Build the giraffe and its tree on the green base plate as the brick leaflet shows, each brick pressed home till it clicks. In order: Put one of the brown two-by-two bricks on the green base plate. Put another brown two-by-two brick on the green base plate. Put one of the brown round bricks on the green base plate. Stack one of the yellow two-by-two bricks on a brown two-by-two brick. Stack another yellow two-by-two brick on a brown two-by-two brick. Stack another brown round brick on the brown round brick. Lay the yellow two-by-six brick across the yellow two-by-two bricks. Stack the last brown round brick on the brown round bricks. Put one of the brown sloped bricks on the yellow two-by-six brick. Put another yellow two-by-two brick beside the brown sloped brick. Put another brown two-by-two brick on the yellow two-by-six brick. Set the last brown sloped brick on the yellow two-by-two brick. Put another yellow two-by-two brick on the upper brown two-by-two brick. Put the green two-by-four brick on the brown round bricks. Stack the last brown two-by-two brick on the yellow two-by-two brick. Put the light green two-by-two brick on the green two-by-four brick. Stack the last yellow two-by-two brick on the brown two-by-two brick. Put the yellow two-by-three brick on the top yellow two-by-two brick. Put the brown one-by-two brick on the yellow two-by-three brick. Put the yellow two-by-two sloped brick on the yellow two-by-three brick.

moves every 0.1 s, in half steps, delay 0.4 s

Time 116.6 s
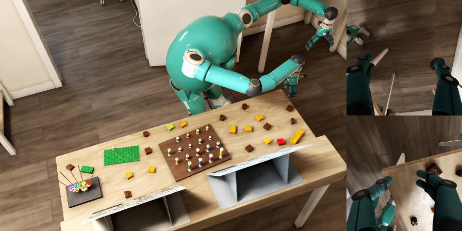C552 R643884588500600500513500401052t500465645i512534647m488534646e581827546 L700862656500600500599500511126t500575645i512426647m488426647e649811711

R503492465500462500500
R502492463500462500500
R503492465500462500500
R502492463500462500500
R502494463500462500500
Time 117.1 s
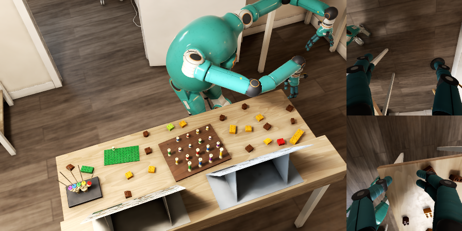C552 R644883584500600500526500404052t500465645i512534647m488534646e580826544 L700862656500600500599500511126t500575645i512426647m488426647e649811711

R504496463500460500500
R504500463500460500500
R503504465500464500500
R502512470500476500500
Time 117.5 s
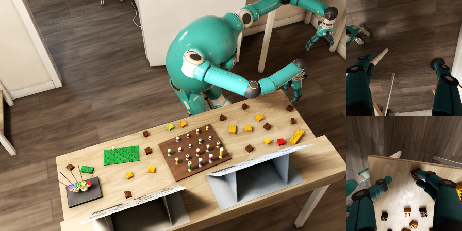C552 R644881576500600500553500415052t500465645i512534647m488534646e579825540 L700862656500600500599500511126t500575645i512426647m488426647e649811711

R501518478500486500500
R500514489
hold
hold
